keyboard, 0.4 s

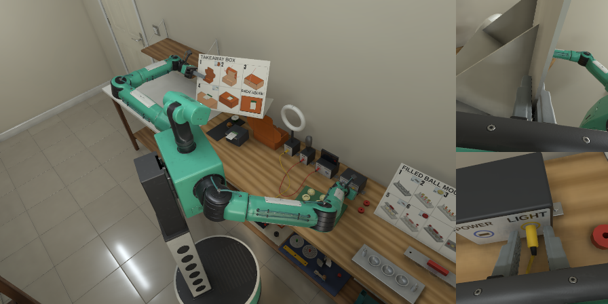R 500 1380 1046, 57 65 51, 67 0 -74, 29. L -252 900 1560, 82 24 -52, -35 -51 -79, 3. Base. Camera 2247, -9 69 72, 99 12 0

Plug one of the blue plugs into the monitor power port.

R> a9 r11 s8 L> x3
